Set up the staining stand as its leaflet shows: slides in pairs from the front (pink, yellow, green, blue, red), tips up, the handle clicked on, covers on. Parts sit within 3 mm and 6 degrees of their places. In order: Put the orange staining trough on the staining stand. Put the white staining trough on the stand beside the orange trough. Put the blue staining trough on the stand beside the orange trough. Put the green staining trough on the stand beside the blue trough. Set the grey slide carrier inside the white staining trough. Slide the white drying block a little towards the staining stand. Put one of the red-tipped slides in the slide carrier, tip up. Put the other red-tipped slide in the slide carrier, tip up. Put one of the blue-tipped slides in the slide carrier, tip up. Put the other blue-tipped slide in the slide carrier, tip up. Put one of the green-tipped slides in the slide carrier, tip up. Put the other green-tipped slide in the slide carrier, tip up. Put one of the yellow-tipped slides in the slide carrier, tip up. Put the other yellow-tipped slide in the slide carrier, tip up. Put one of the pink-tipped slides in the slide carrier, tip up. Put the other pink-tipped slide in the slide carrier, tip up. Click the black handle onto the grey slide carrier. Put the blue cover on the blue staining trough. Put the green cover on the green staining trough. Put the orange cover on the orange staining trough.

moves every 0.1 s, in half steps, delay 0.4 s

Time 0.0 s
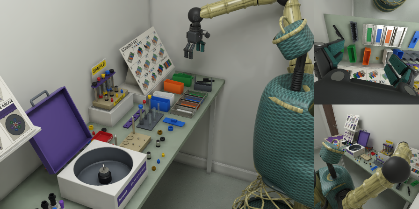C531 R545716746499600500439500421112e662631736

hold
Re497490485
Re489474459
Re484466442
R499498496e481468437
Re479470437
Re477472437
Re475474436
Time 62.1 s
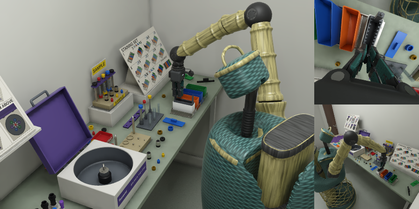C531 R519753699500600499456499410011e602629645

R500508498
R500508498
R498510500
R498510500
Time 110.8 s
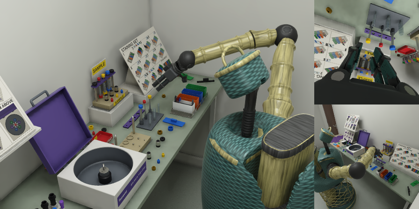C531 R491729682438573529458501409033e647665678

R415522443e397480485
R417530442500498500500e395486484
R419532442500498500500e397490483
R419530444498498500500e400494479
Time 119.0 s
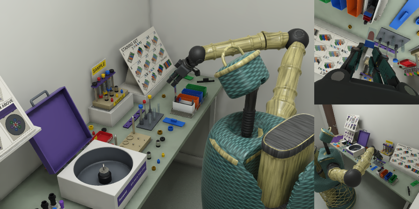C531 R515728690450578538458517411025e663672676

R500528498
hold
hold
R496498497
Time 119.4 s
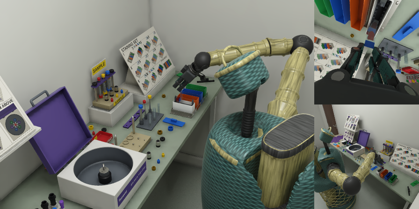C531 R521739694451578539457517411025e668680678

hold
R498504500502500500500
R500510500504500499500
R500510498
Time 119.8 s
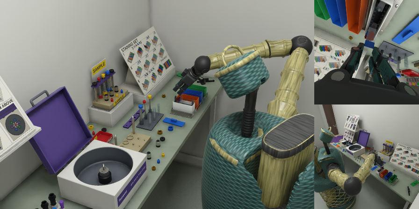C531 R521743694451578539457517411025e668681679

R498508498
R498508498
R498506498
R500504498
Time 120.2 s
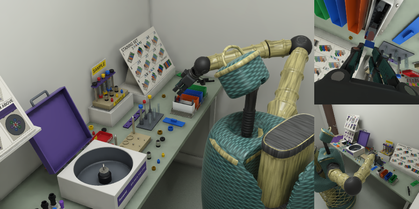C531 R521744694452578540457518412025e667680679

R500504498
R500504500
R501506504496500501500
R503506507491500504500
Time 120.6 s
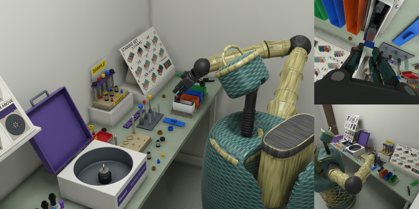C531 R520745694452578540457519412025e666680679

R505506507491500504500
R505504507491500504500
R501504506493500505500
R503508507493500505500
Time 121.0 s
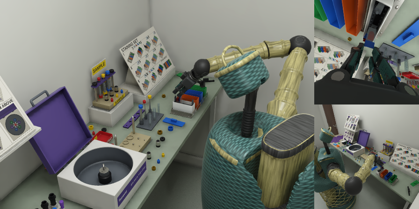C531 R521746694452578539457518411025e667681679

R503508505493500503500
R503508505493500503500
R501508504493502503500
R502510502
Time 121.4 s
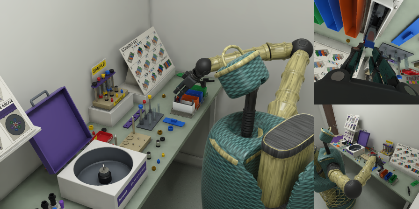C531 R521748696449579534457510410025e670685680

R502510502496500501500
R500510500
R500510500
R500510500
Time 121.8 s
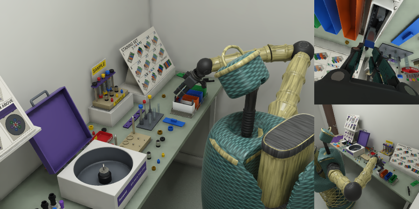C531 R522750697447579530456504410025e672688680

R500510500500500500510
R500508498500500500508
hold
hold
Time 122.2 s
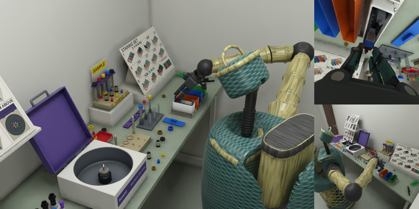C531 R522752698446579528456502410025e672690681

hold
hold
R491466494e498494500
R480436488e487476495
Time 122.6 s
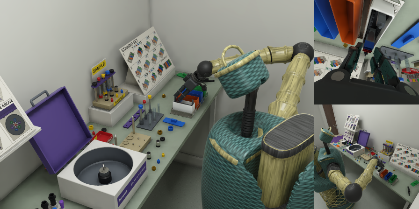C531 R523754698446579528456502410033e672690681

R457432471500498500500e460448495
R433438455e436430496
R421444446500498502500e421426495
R421448446e420432493
